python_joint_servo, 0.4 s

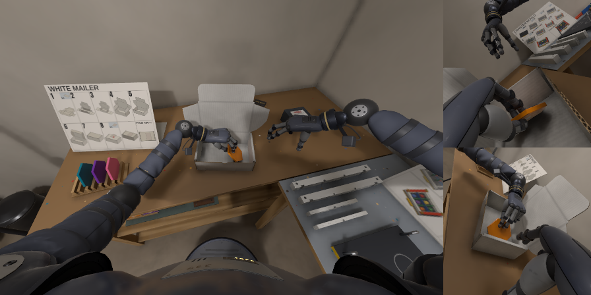R joints 62 71 -66 107 114 -52 -47, 489 -234 157, 7 19 -98, 35 92 21, 96, tips 15 -12 123, 24 106 124, 6 107 125, -10 41 66, -22 39 60. L joints 36 16 -37 78 94 -67 -69, 526 -38 57, 0 -52 -85, 2 85 -52, 4, tips 16 -36 125, 24 -54 125, 6 -54 124, -10 -43 56, -22 -42 50. Torso joints 700. Base. Head 1 52. Camera 125 1 585, 62 1 -79, 1 -100 0
right.servo_j([1.083, 1.234, -1.150, 1.866, 1.988, -0.908, -0.815])
right.gripper.move(0.096)
right.move_thumb(0.015, -0.012, 0.123)
right.move_index(0.024, 0.106, 0.124)
right.move_middle(0.006, 0.107, 0.125)
right.move_ring(-0.010, 0.041, 0.066)
right.move_little(-0.022, 0.039, 0.060)
left.servo_j([0.636, 0.273, -0.644, 1.355, 1.639, -1.161, -1.196])
left.gripper.move(0.004)
left.move_thumb(0.016, -0.036, 0.125)
left.move_index(0.024, -0.054, 0.125)
left.move_middle(0.006, -0.054, 0.124)
left.move_ring(-0.010, -0.043, 0.056)
left.move_little(-0.022, -0.042, 0.050)
torso.move(0.700)
base.move(0.000, 0.000, 0.000)
head.move(0.010, 0.906)

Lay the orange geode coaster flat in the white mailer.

right.servo_j([1.081, 1.230, -1.151, 1.858, 1.989, -0.909, -0.820])
right.move_index(0.024, 0.106, 0.125)
right.move_middle(0.006, 0.106, 0.126)
right.move_little(-0.021, 0.039, 0.061)
left.servo_j([0.648, 0.297, -0.690, 1.329, 1.613, -1.156, -1.202])
left.gripper.move(0.000)
left.move_thumb(0.017, -0.055, 0.118)
left.move_index(0.022, -0.046, 0.122)
left.move_middle(0.006, -0.049, 0.122)
left.move_ring(-0.011, -0.043, 0.055)
left.move_little(-0.021, -0.041, 0.051)
torso.move(0.701)
